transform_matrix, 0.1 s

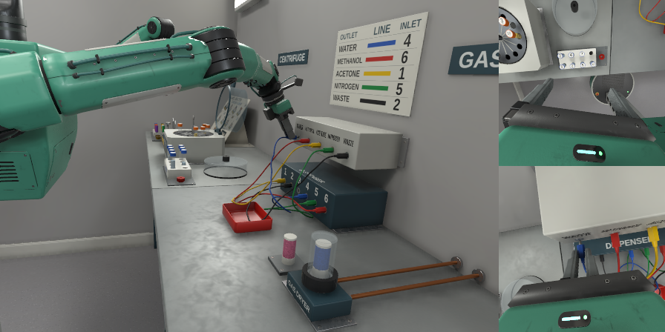R 771 138 201, 50 0 -87, 1 -100 0, 14. L 403 398 309, 10 -2 -99, -25 -97 0, 110. Base. Camera 316 -828 360, 31 92 -25, 95 -30 6
right matrix: 0.868 0.009 0.496 0.771 0.009 -1.000 0.003 0.138 0.496 0.002 -0.868 0.201; gripper: 0.014
left matrix: 0.963 -0.250 0.101 0.403 -0.249 -0.968 -0.022 0.398 0.103 -0.004 -0.995 0.309; gripper: 0.110
base: 0.000 0.000 0.000

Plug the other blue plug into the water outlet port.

right matrix: 0.867 0.009 0.498 0.781 0.009 -1.000 0.003 0.138 0.498 0.001 -0.867 0.202; gripper: 0.000
left matrix: 0.963 -0.250 0.101 0.402 -0.249 -0.968 -0.022 0.397 0.103 -0.004 -0.995 0.309
